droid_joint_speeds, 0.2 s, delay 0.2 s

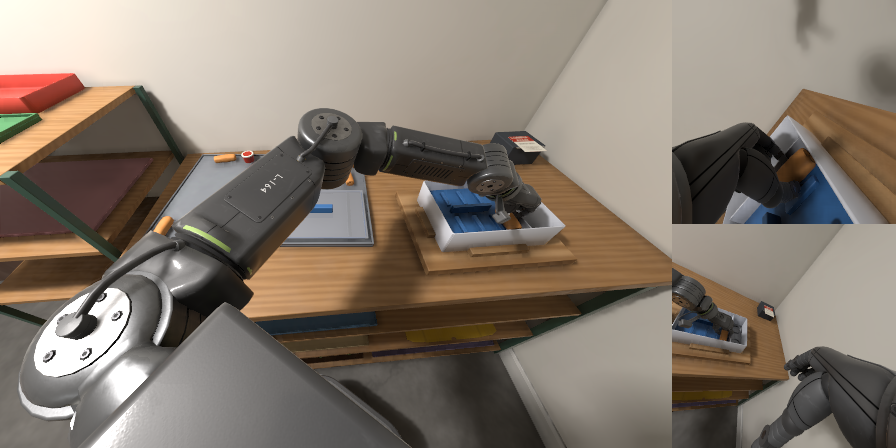R joints 15 132 17 108 -55 70 -153, 399 -318 389, 0 0 -100, 100 0 0, 81, tips 13 -10 103, 18 89 104, 3 90 105, -11 90 102, -24 88 86. L joints 96 8 -105 69 81 -29 14, 644 -106 87, 26 -11 -96, -55 80 -24, 13, tips 12 -22 104, 12 -58 105, 5 -38 53, -8 -36 47, -18 -35 43. Torso joints 625. Base. Head 33 48. Camera 119 41 473, 56 36 -75, 54 -84 0

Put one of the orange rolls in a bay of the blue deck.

[0.00, 0.00, 0.00, 0.00, 0.00, 0.00, 0.00, 0.00, 0.000, 0.000, 0.000, 0.000, 0.000, 0.000, 0.000, 0.000, 0.000, 0.000, 0.000, 0.000, 0.000, 0.000, 0.000, 0.00, 0.00, 0.00, 0.00, 0.00, 0.00, 0.00, 0.81, 0.000, 0.008, 0.001, -0.001, -0.012, 0.001, 0.000, 0.000, 0.000, 0.000, 0.000, 0.000, 0.000, 0.000, 0.000, 0.000, 0.000, 0.000, 0.00, 0.00, 0.00]
